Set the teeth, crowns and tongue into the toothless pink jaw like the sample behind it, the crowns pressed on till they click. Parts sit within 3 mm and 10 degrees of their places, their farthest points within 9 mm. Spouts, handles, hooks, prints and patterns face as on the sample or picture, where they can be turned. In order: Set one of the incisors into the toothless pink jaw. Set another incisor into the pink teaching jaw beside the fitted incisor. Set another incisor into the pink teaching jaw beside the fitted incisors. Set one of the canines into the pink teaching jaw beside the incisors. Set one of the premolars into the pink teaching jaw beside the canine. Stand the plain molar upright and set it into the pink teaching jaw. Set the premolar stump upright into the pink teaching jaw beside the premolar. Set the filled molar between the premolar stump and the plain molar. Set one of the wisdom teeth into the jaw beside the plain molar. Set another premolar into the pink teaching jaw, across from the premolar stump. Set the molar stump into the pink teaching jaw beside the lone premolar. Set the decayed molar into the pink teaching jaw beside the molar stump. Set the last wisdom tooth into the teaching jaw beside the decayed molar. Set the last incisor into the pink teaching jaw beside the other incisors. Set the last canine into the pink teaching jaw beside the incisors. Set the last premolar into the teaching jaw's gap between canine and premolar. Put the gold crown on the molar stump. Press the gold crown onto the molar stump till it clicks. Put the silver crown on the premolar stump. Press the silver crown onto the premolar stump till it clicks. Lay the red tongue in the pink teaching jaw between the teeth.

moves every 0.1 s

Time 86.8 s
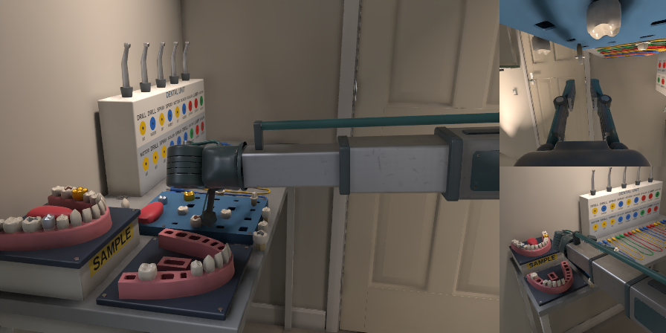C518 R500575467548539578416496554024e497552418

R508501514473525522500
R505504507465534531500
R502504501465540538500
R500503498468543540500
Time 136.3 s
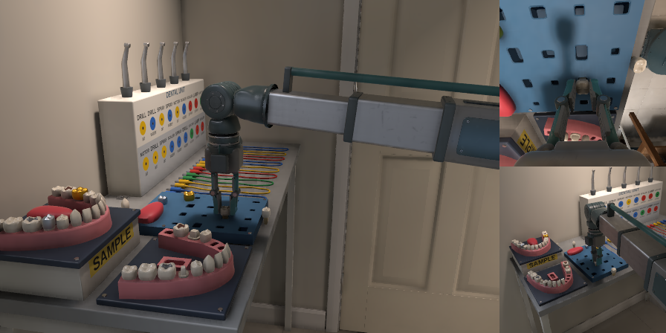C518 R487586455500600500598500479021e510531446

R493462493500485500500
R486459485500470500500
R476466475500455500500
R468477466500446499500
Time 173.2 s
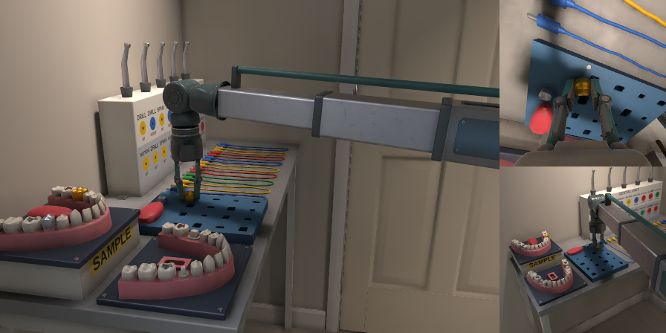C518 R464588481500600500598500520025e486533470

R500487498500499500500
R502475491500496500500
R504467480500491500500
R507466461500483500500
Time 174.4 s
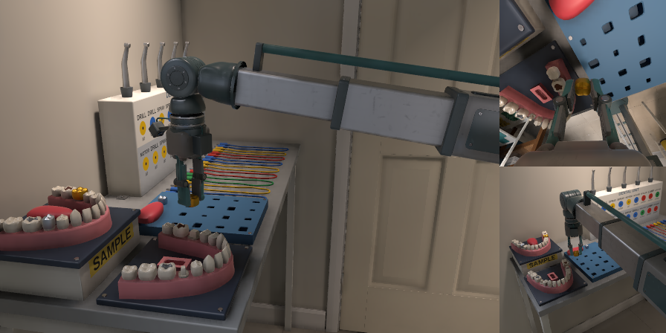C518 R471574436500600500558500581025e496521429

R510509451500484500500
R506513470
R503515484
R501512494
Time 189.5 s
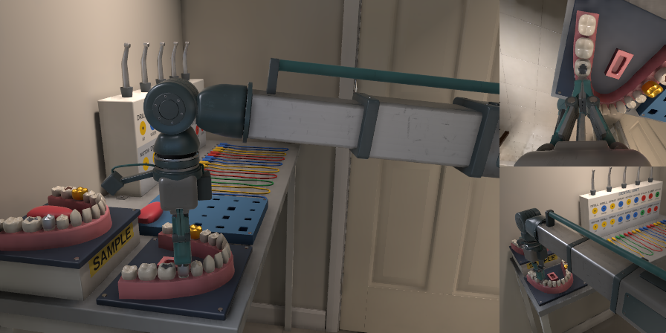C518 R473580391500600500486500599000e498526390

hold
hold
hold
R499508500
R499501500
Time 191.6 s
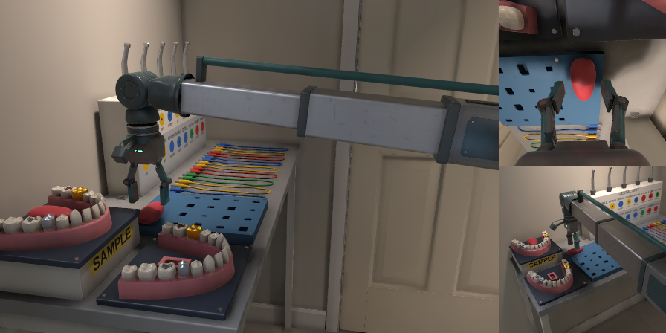C518 R446582456500600500402500521058e470527448

hold
hold
hold
R500504499
R500508499
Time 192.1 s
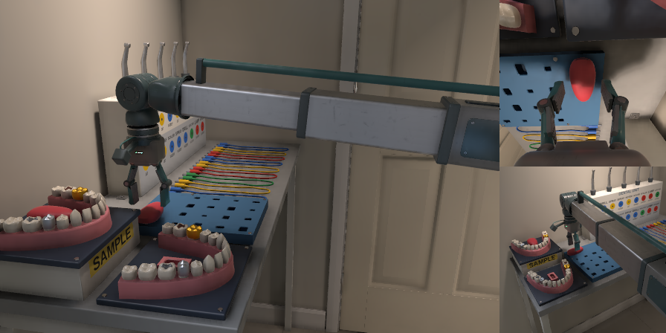C518 R446583456500600500402500521058e470528448

R500514499
R500517500
R500515500
R500512500
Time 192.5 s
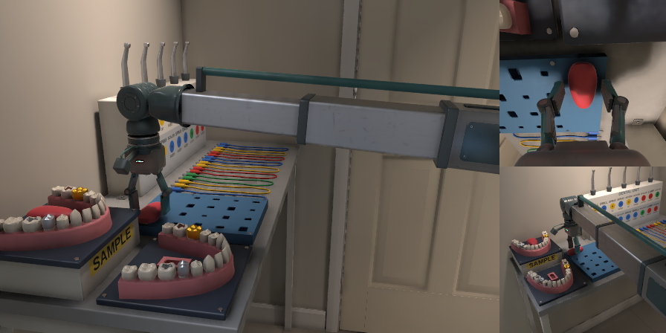C518 R446588456500600500402500521058e470532448

hold
hold
hold
R500500500500500500482
hold
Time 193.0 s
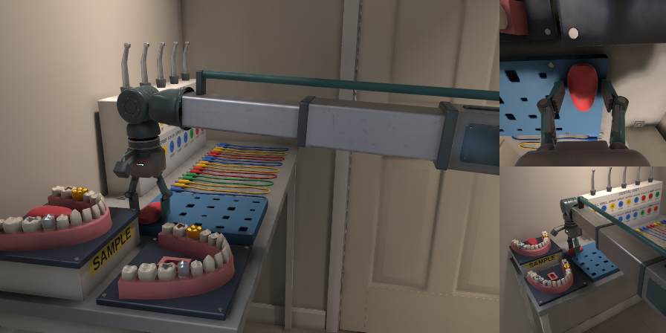C518 R446589456500600500402500521058e470533448

hold
hold
hold
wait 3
R500493500
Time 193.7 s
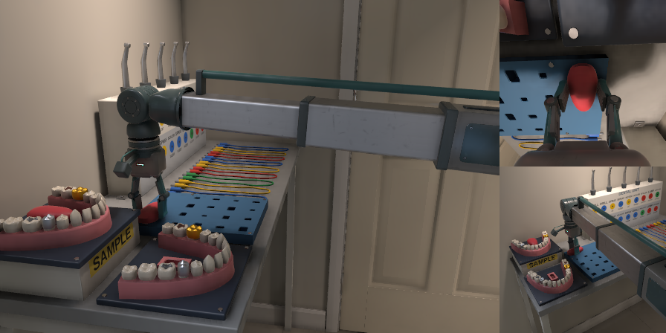C518 R446589456500600500402500521044e470533448

R500486500
R500474500
R501467497500503500500
R508465481500517500500
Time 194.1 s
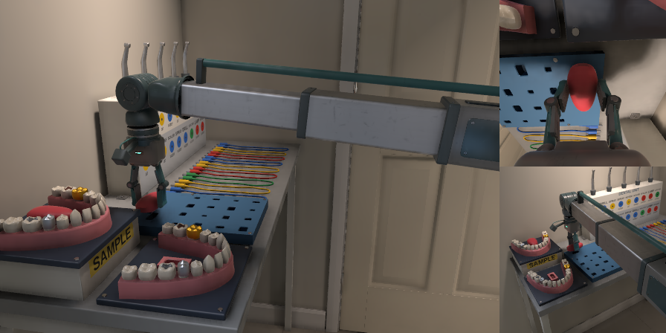C518 R446581455500600500403500522044e470528448

R516467462500533500500
R523476445500550500500
R526485437500559500500
R527493435500565500500
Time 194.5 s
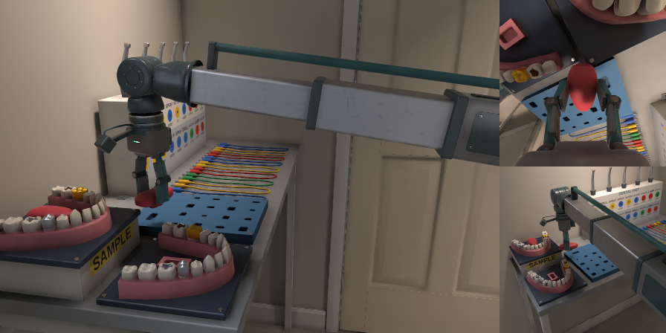C518 R453574439500600500426500567044e475520435

R528498434500567500500
R528501434500568500500
R528505435499566500500
R525515442499557500500
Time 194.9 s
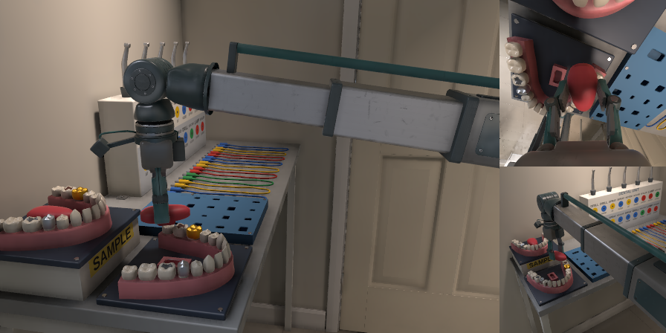C518 R461574418500600500489500599044e484520416

R521525451499544500500
R514529467500528500500
R507526482
R503517493500506500500
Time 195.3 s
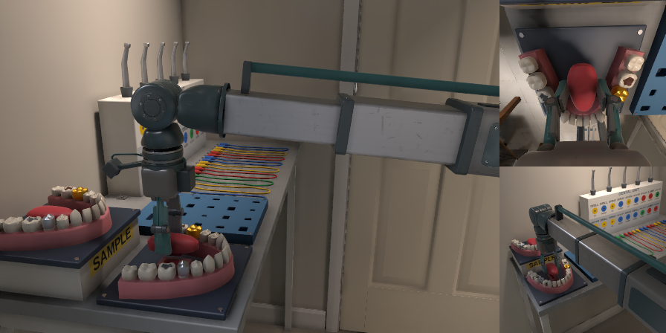C518 R465582408500600500520500598044e490527405

hold
hold
R500500500
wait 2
R500502500
R500506500500500500490
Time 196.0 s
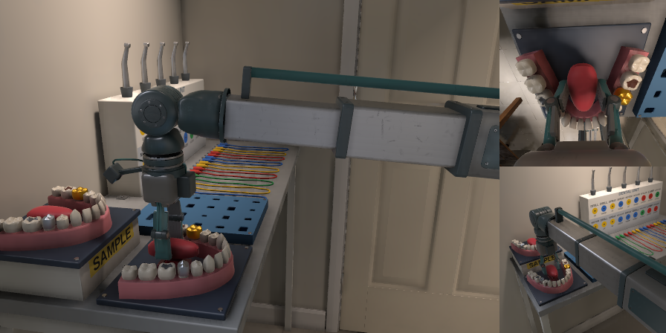C518 R465584407500600500521500598044e490529405

R500510500
R500513500
R500514500
R500514500
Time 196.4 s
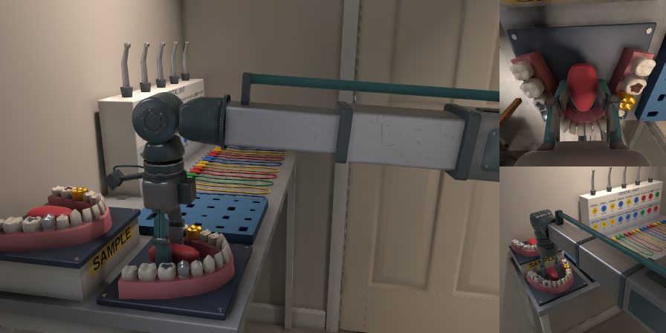C518 R465587407500600500521500598044e490532405

R500511500
R500508500
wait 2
R500504500
R500502500500500499510
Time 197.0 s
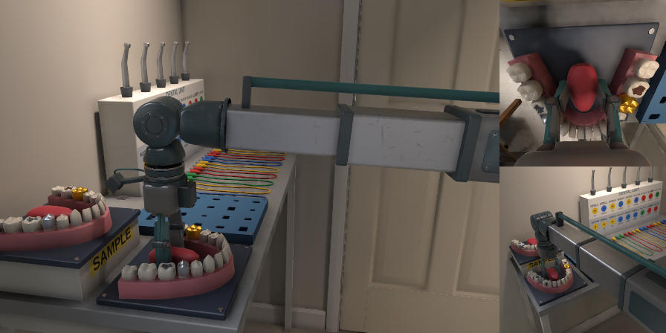C518 R465588407500600500521500598044e490533405

R500501500500500499508
hold
hold
hold
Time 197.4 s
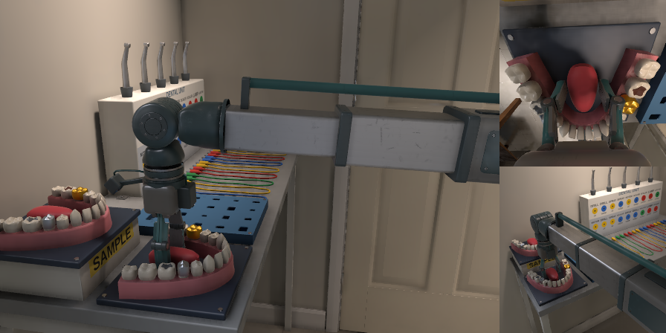C518 R465588407500600500521500598052e490533405

hold
R500494500
R500486500
R500472500
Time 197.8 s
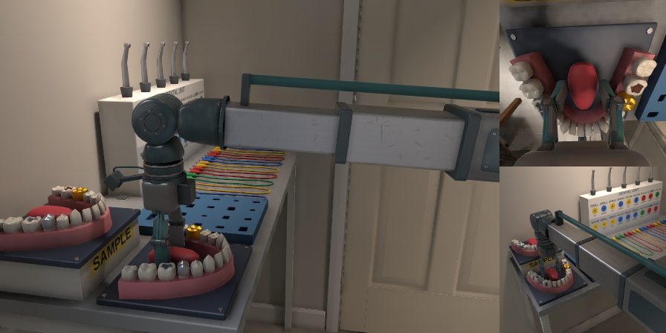C518 R465586407500600500521500598052e490532405

R500458500500500500540
R501442500500500500540
R503432500500500500540
R506429499500500500540
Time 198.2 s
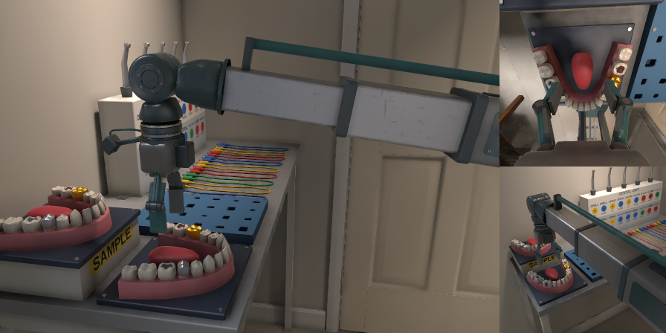C518 R466568407500600500521500598073e490518405

R510433498
R514448497
R519466496
R526486495
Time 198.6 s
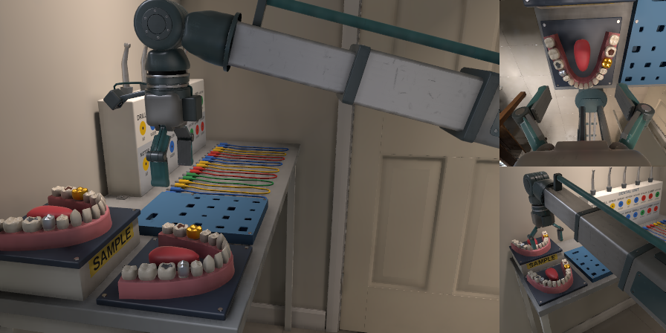C518 R470552406500600500521500598096e493502404

R531499494
R528502495
R521499496
R512496498
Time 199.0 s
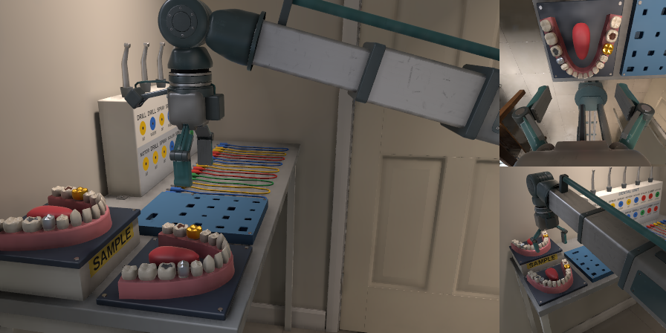C518 R478552405500600500521500598096e502502403

hold
hold
hold
hold
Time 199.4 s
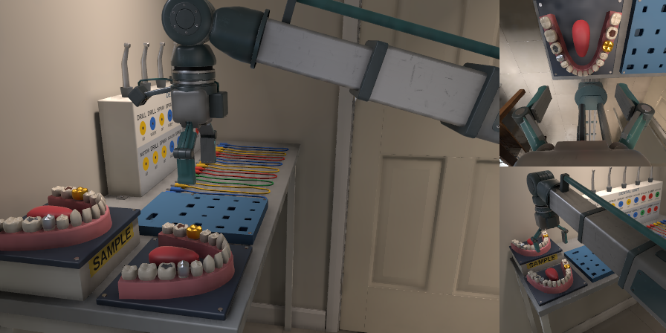C518 R479552405500600500521500598096e503501402

hold
hold
hold
hold
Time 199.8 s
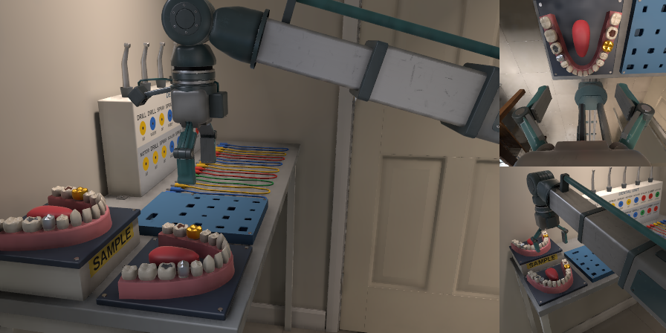C518 R479552405500600500521500598096e503501402

hold
hold
hold
hold
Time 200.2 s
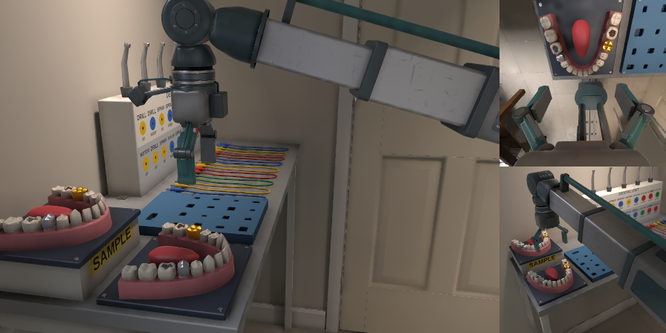C518 R479552405500600500521500598096e503501402

done
